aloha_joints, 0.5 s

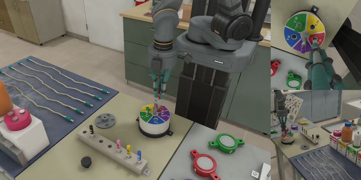R joints -49 90 20 140 -6 24 -28, 349 -40 149, 0 0 -100, -32 -95 0, 11. Torso joints 876. Camera 952 271 657, -66 -47 -59, -57 82 -1
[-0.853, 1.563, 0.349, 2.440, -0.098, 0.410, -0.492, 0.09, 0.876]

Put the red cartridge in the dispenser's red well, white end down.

[-0.866, 1.577, 0.450, 2.444, -0.064, 0.290, -0.466, 0.06, 0.876]
